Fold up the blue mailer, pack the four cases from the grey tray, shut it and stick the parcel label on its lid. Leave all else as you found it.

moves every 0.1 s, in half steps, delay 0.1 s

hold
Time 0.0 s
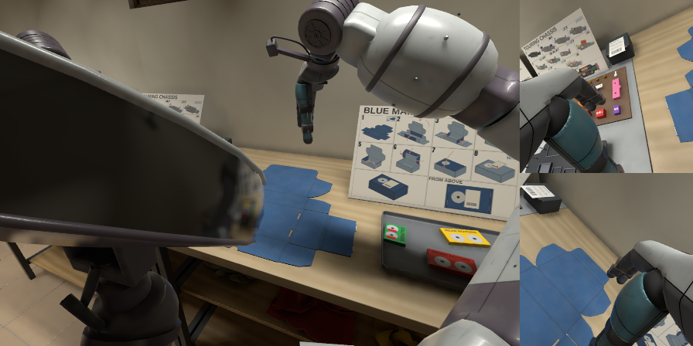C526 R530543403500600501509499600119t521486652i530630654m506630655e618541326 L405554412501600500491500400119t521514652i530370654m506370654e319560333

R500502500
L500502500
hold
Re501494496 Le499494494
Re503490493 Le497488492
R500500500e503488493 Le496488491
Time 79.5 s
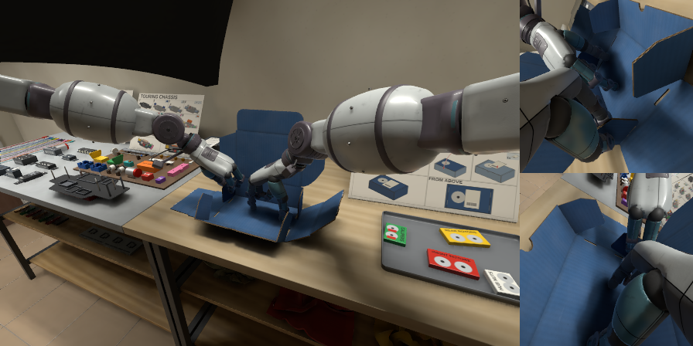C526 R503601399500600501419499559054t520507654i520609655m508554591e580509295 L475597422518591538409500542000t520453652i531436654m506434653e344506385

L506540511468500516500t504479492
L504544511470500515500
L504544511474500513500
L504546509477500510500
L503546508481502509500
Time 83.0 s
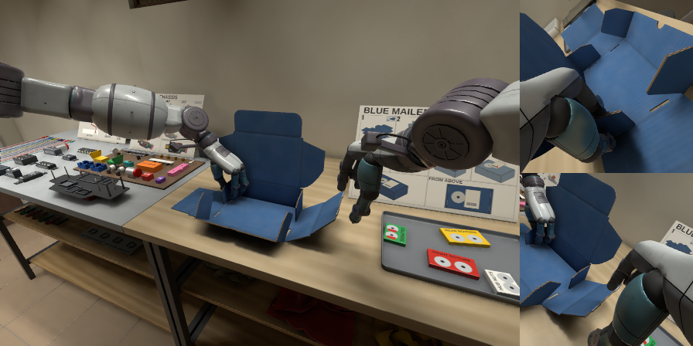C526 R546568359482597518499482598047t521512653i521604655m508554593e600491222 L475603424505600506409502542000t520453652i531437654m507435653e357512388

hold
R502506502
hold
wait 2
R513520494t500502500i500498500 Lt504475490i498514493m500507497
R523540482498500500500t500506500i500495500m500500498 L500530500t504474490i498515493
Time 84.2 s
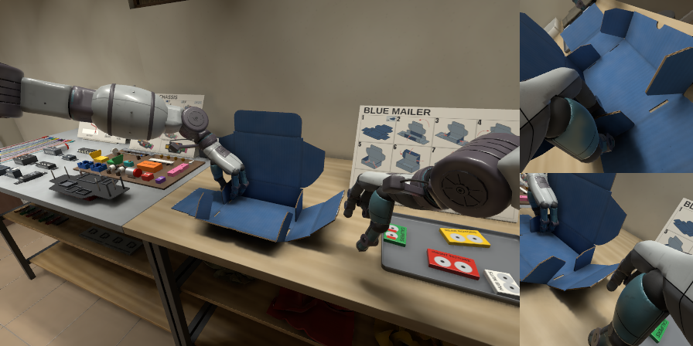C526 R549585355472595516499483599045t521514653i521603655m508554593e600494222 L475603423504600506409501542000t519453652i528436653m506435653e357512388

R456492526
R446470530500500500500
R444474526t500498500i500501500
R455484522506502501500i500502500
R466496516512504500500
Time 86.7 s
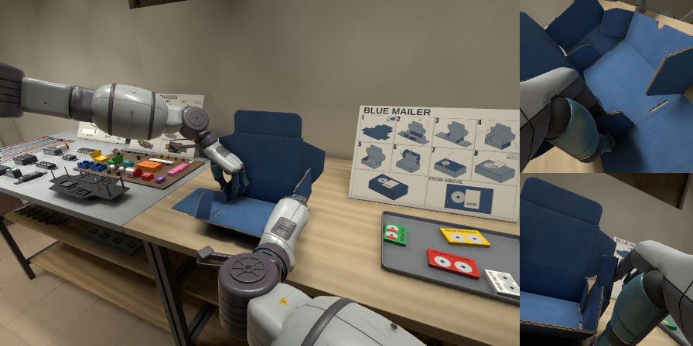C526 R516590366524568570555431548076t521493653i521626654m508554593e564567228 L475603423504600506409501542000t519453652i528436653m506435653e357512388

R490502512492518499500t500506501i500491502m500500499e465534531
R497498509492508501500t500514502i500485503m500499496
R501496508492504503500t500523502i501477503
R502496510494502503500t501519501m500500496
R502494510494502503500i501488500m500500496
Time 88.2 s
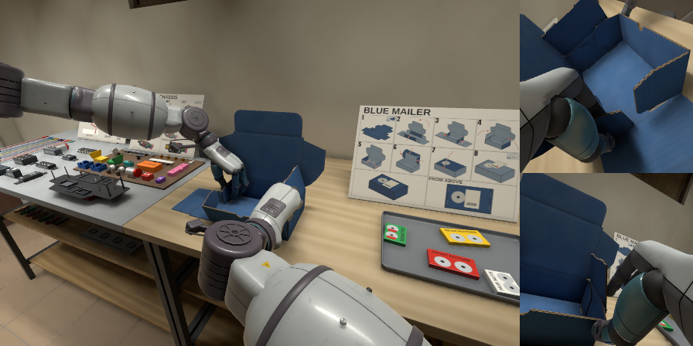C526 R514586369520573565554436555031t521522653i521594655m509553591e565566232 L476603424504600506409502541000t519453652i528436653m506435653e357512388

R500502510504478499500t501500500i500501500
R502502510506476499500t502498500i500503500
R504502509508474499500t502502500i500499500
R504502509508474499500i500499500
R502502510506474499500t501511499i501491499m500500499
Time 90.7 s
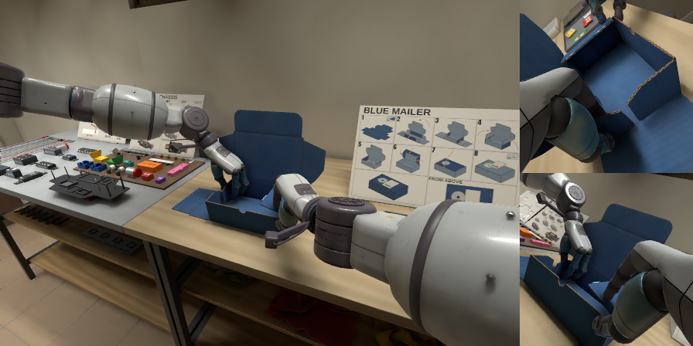C526 R511585374479582553490444582016t522532654i523584655m509554589e591529233 L476603424504600506409502541000t519453652i528436653m506435653e357512388

R499508514475486486500e522430567
R497510515473490483500t499499500i500501500e515434572
R496510513468490479500t499499500i500502500e509440576
R496512513468490479500t499499500i500502500e504446577
R496512511468494481500t498496500i499506500m500500501e501452575
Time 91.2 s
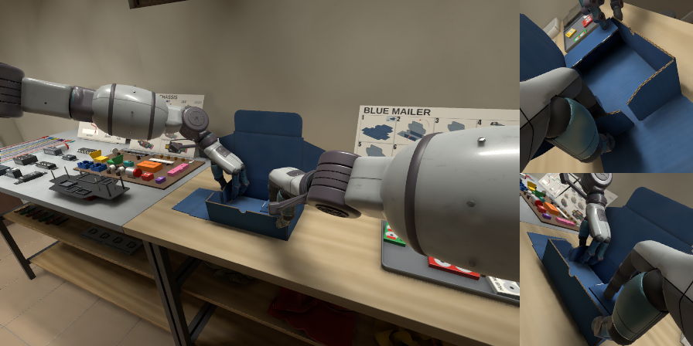C526 R510587375488595528472469591019t523530653i523585655m509554587e596511252 L476603424504600506409502541000t519453652i528436653m506435653e357512388

R497508509471496483500t498498500i499503500m500500502
R499506504473500486500t498495500i499506500
R501502504476502490500t500498500m500500502
R502500502476504492500t500496500i499506500m499500503
R502500502476502492500t500498500i499504500
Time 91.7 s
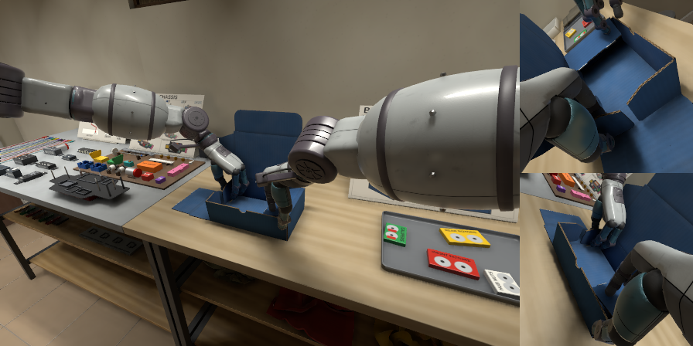C526 R510587375497600509470490595027t521526653i522592655m509554590e595503264 L476603424504600506409502541000t519453652i528436653m506435653e357512388

R505500503479494494500t500495500i499505500m500500502
R507500507482486493500t500497500m500500501
R509500506484482493500t501495500i500505500
R509500506484480493500t501497500i500503500
R509500505482478493500t500495500i500506500e490464534
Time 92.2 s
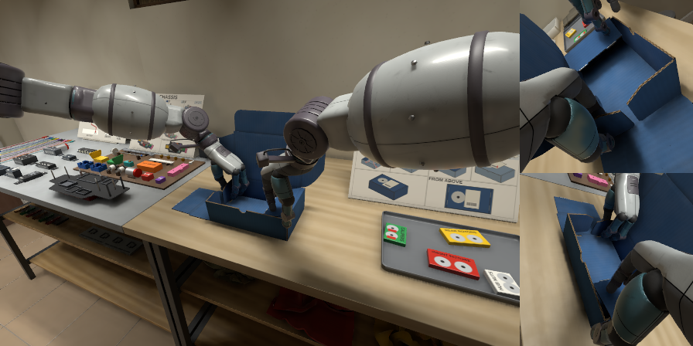C526 R511586374505600492459509591036t522520653i521599655m508554592e593494274 L476603424504600506409502541000t519453652i528436653m506435653e357512388

R509500506483476495500t500497500i500504500e490466534
R510502510489474496500t500495500i500506499e492476526
R508508511494468499500t500497500i500503500
R510508512498466500500t500497500i500503500
R511506514500464500500t499500500i500499500
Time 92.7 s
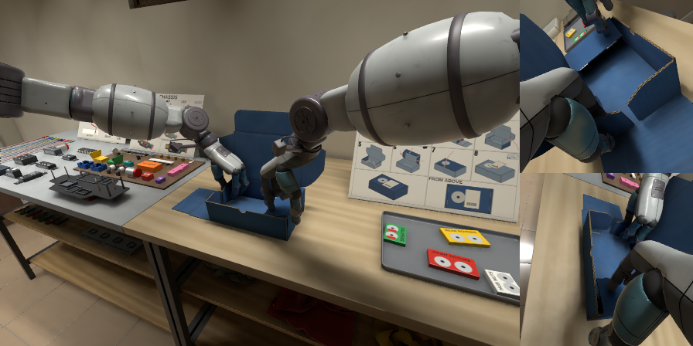C526 R513585375511599487440517578044t522515653i521605654m508554592e592489280 L476603424504600506409502541000t519453652i528436653m506435653e357512388

R509508515500464500500t500504500i500497500
R507512517498464502500t500510499i501491500m500500498
R505514515499464504500t501518498i502483499m500499496e491510518
R504516513500464502500t501519497i502480498
R504518513500470500500t501517497i502479497m500500496
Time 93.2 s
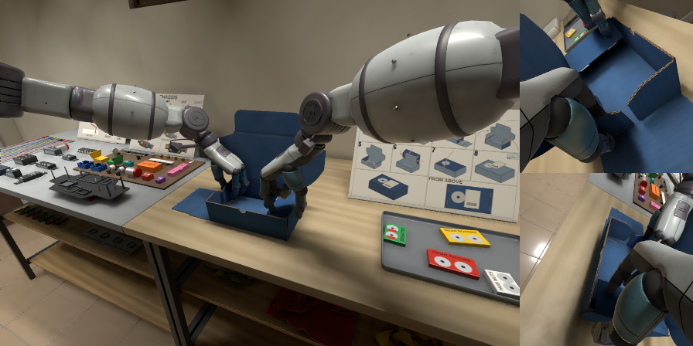C526 R514587378513599492417515554025t522528652i522594654m508554590e590490283 L476603424504600506409502541000t519453652i528436653m506435653e357512388

R502522512497476496500t499491502i499503501m500501504
R503528508496484487500t498485503i498510502m500500503
R503536504496494476500t498487502i498510502m500500503
R502538502494498468500t500497500i499504501m500501502
R502532502494498468500t501504500e473476552
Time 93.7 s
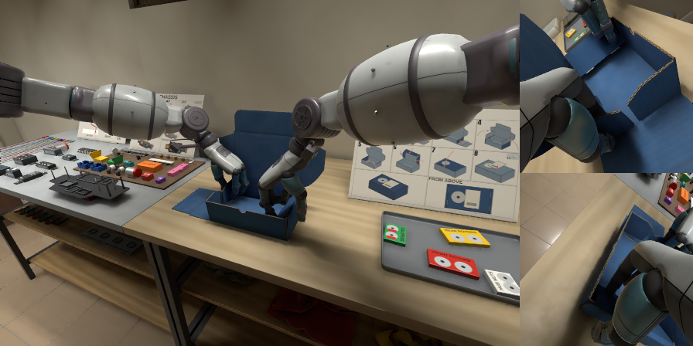C526 R515593379528596492413529540032t521522653i521595655m508554592e585491292 L476603424504600506409502541000t519453652i528436653m506435653e357512388

R504520501496498480500t501511499i501493499m500501500
R504508501499500496500m500500497
R506504501i501493499
R506502501501500504500i501494500m500500497
R505502503501500506500t500502500m500500498
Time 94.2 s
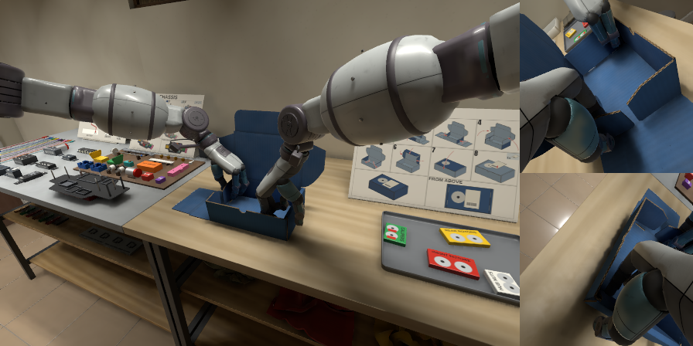C526 R516596379535593491415535539020t522532652i522591654m509555590e583489295 L476603424504600506409502541000t519453652i528436653m506434653e357512388

R503502504501500506500t500502500i501495500
R504504501501500506500t500503500i501494499
Rt500503500i500494499m500500499
R504504501501500504500t500503500i500494499
R504504501501500506500
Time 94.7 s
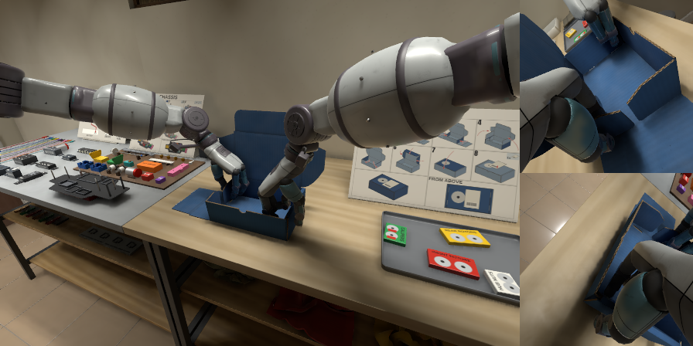C526 R517595379531595492413531539015t522536653i522588654m509555588e585491293 L476603424504600506409502541000t519453652i528436653m506434653e357512388

Rt500502499i501495499
R504504501499502506500i501495499
R504502501t500501500
R506502501501500506500
hold
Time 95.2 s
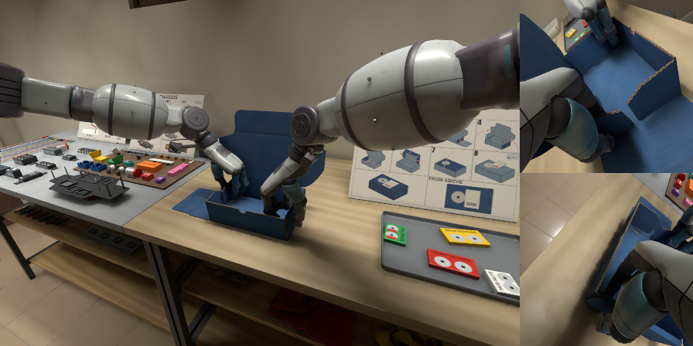C526 R517595378526596493412527540012t522538652i523586654m509554587e586492290 L476603424504600506409502541000t519453652i528436653m506434653e357512388

R504504501501500504500
R504504501501500504500i500495500
R506504501501500506500
Rt499501500m500500501
Rt500502500i501494499
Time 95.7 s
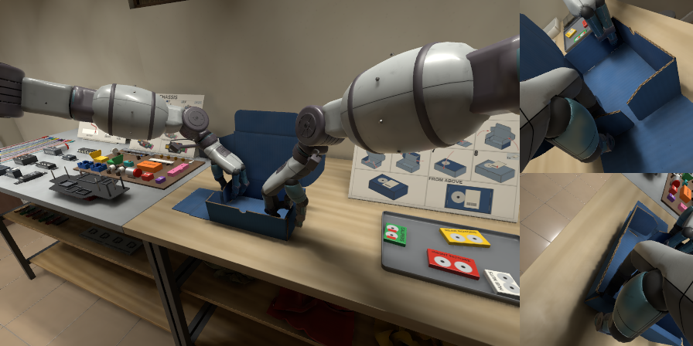C526 R517595378522597495411522540012t522538652i522586655m509555587e587493288 L476603424504600506409502541000t519453652i528436653m506434653e357512388

Rt500502500
Rt500502500
Ri501494499
hold
Rt500501500
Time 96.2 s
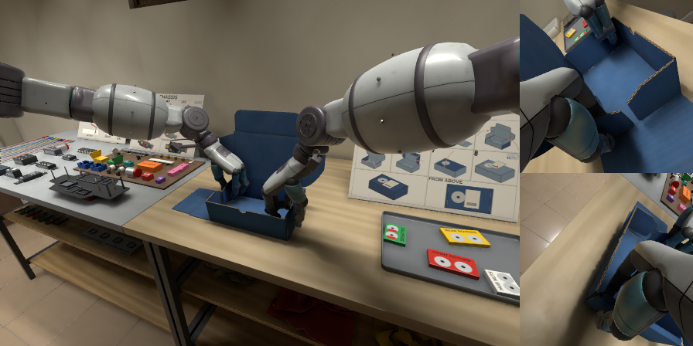C526 R517595378522597495411522540008t522541652i523584655m509555587e587493287 L476603424504600506409502542000t519453652i528436653m506434653e357512388

hold
Ri501494499
Rt500501500
hold
Ri500494499
hold
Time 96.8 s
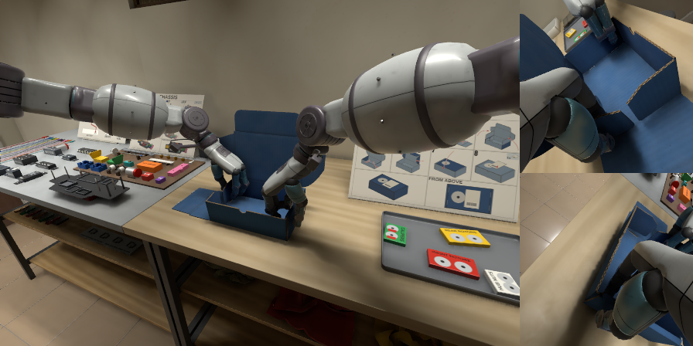C526 R517595378522597495411522540006t522542652i523583654m509555587e587493287 L476603424504600506409502541000t519453652i528436653m506434653e357512388

Rt499501500
hold
Ri501494499
Rt500501500
hold
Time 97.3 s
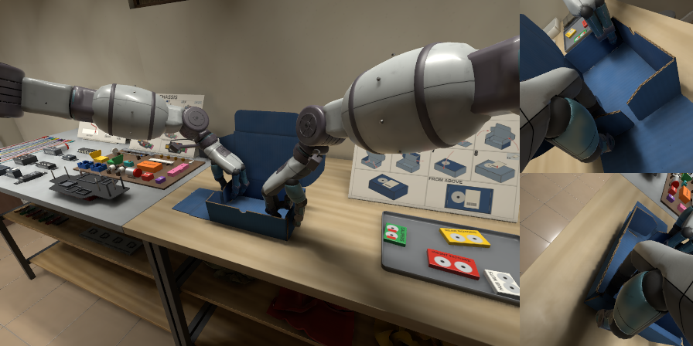C526 R517595378522597495411522540005t522543652i523582655m509555587e587493288 L476603424504600506409502541000t519453652i528436653m506434653e357512388

hold
Rt500501500
Ri500494499
Ri501494499
hold
Rt500501500i501494499
hold
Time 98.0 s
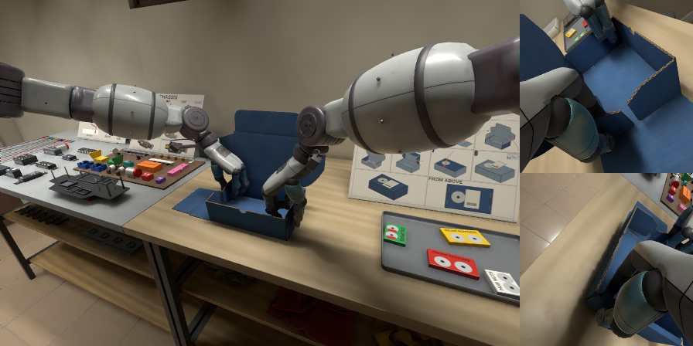C526 R517595378522597495411522540003t522544652i523581655m509555587e587493288 L476603424504600506409502541000t519453652i528436653m506434653e357512388

Ri501494499
Ri501493499
R503504504t500501500
R503506504498500498500
R501506504t500502499i501493498
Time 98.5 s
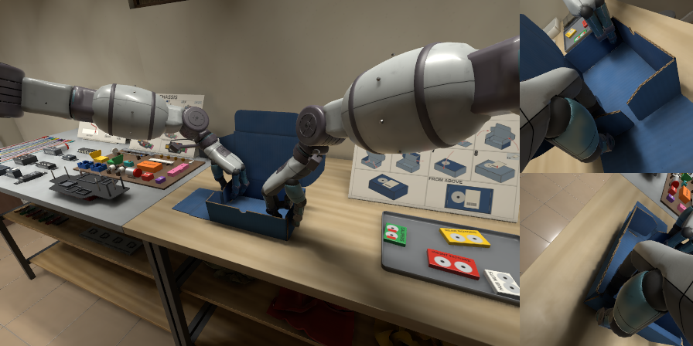C526 R517595378522597494411523540002t522545652i524580655m509555587e587493288 L476603424504600506409502541000t519453652i528436653m506434653e357512388

Rt500503499i501493498
R501504506t500504499i501492498
R501504506498502498500t500503499i500495499m500500499
R501504506t500501500i500499500m500500499
R499504506t500499500i500501500m500500501
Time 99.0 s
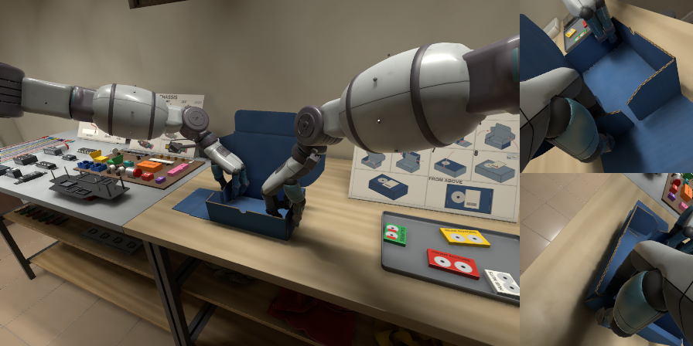C526 R517595379524597493412524541001t522545652i524577654m509555587e587493289 L476603424504600506409502541000t519453652i528436653m506434653e357512388

R499504506500500498500i500502500m500500501
Rt500501500i500501500
R499504506
R499506506497500496500t500500499i500501500
R494512509493498485500t499495499i499506500e480484538
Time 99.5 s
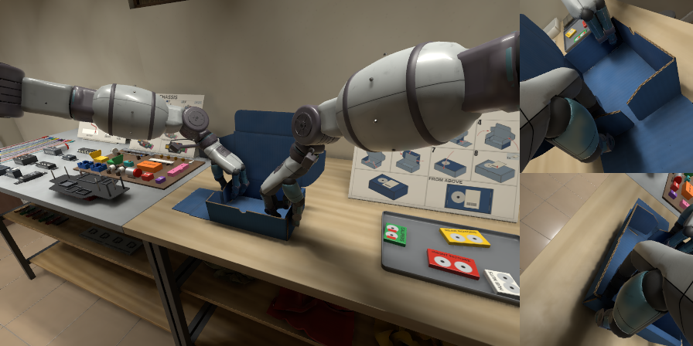C526 R517595379525597493412525541004t522543653i524580655m509555588e586493290 L476603424504600506409502541000t519453652i528436653m506434653e357512388

R490516510492498477500t499497499i499502500m500500501e471478554
R493512507495498483500t499495500i499503500
R501508504499500494500t500502500i500497499m500500504
R504504501t501514497i502487497m500500501
R504502501500500502500t503525493i504476493m500500497
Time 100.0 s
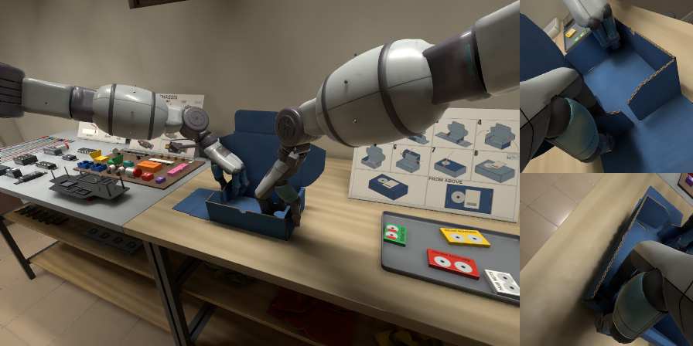C526 R516597380536593490415537539011t521537652i523584654m509554590e582490297 L476603424504600506409502542000t519453652i528436653m506434653e357512388

R502502502t504529489i505471490
R501502504501500504500t503526489i504480492m500500496
R499502504t502526489i503483493m500500496
R501502504500500502500m500500496
R501502504500500502500i502482493m500500496
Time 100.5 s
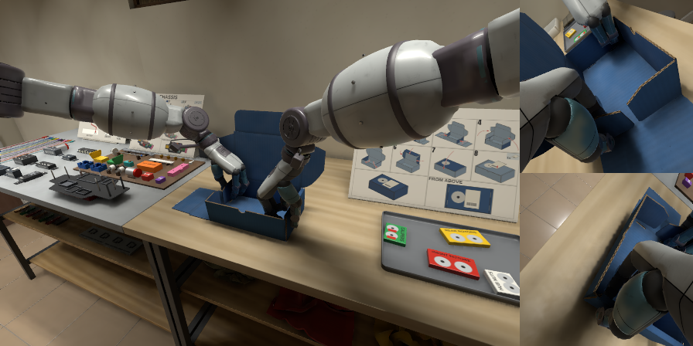C526 R516597379534594491415535539000t523546651i526571652m509555585e583490295 L476603424504600506409502542000t519453652i528436653m506434653e357512388

R501502504500500502500m500500496
R501502504500500502500t502525490
R501502504501500504500m500501498
R503500504501500506500
R505498503504500509500
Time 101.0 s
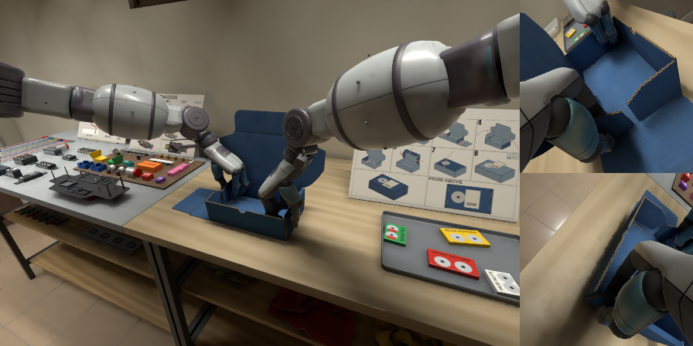C526 R517597379530595492414531540000t523547651i524572652m509555579e585491293 L476603424504600506409502542000t519453652i528436653m506434653e357512388

R505498503504500511500
R504498501504500511500t503526489i504478491m500500499
R504496501502500512500
R504496501502500514500
R506496501504500513500
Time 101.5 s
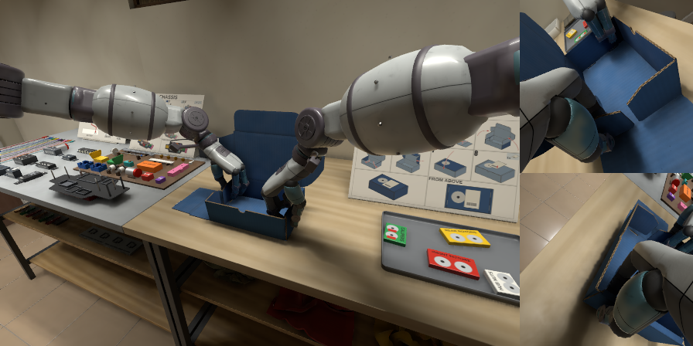C526 R517596379520598495411521541000t522549651i524573653m509556578e588495286 L476603424505600505409502541000t519453652i528436653m506434654e357512388

R506498501504500511500
hold
Rt503526489i504476490
hold
hold
hold
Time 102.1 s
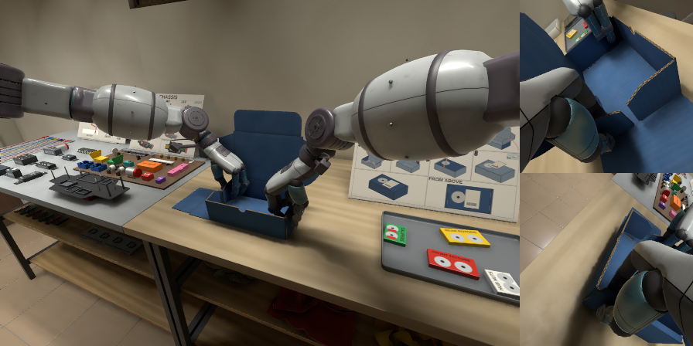C526 R517595379515599498410515541000t522549651i524573653m509557578e589496284 L476603424505600505409502541000t519453652i528436653m506434654e357512388

R504500499502500514500t503525489i504477491
R502498500507500525500t503524490i504478491e513526461
R504500499510502531500
R504500501510502531500t503524490i503481492
R502502502510500533500
